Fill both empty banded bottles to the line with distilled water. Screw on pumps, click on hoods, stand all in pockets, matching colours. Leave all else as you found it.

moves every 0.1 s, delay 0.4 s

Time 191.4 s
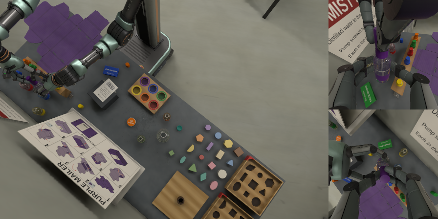C581 R349757324520593468403513478009t500487645i512511646m488515646e369716416 L354772321420560497519529594031t500522644i512474647m488474647e451754382

hold
hold
hold
hold
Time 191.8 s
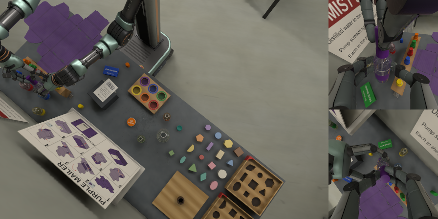C581 R349757325520593468403513478009t500487645i512511646m488515646e369717416 L354772321420560497519529594031t500522644i512474647m488474647e451754382

hold
hold
hold
hold
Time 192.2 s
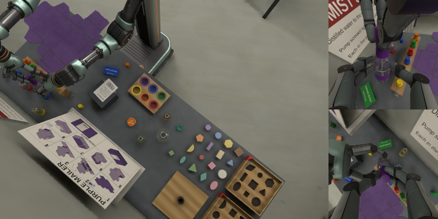C581 R349757325520593468403513478009t500487645i512511646m488515646e369717416 L354772321420560497519529594031t500522644i512474647m488474647e451754382

hold
hold
hold
hold
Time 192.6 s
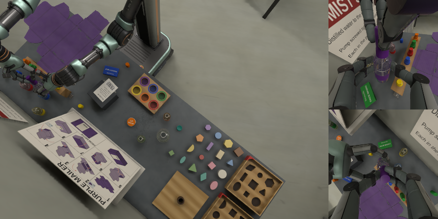C581 R349757325520593468403513478009t500487645i512511646m488515646e369717416 L354772321420560497519529594031t500522644i512474647m488474647e451754382

hold
hold
hold
hold
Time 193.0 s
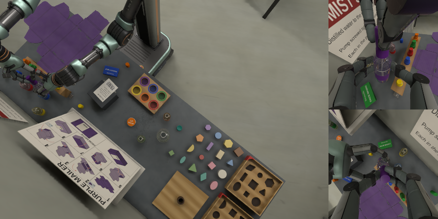C581 R349757325520593468403513478009t500487645i512511646m488515646e369717416 L354772321420560497519529594031t500522644i512474647m488474647e451754382

hold
hold
hold
hold
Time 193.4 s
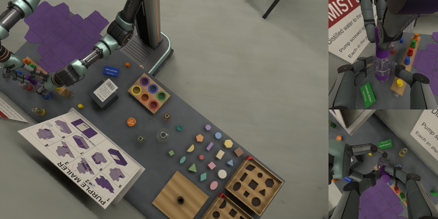C581 R349757325520593468403513478009t500487645i512511646m488515646e369717416 L354772321420560497519529594031t500522644i512474647m488474647e451754382

hold
hold
hold
hold
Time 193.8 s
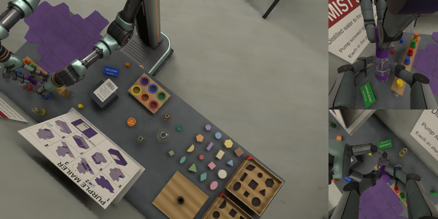C581 R349757325520593468403513478009t500487645i512511646m488515646e369717416 L354772321420560497519529594031t500522644i512474647m488474647e451754382

hold
hold
hold
hold
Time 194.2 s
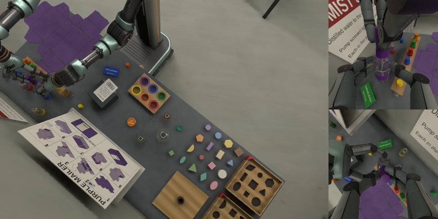C581 R349757325520593468403513478009t500487645i512511646m488515646e369717416 L354772321420560497519529594031t500522644i512474647m488474647e451754382

hold
hold
hold
hold
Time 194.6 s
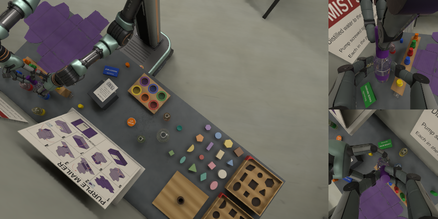C581 R349757325520593468403513478009t500487645i512511646m488515646e369717416 L354772321420560497519529594031t500522644i512474647m488474647e451754382

hold
hold
hold
hold
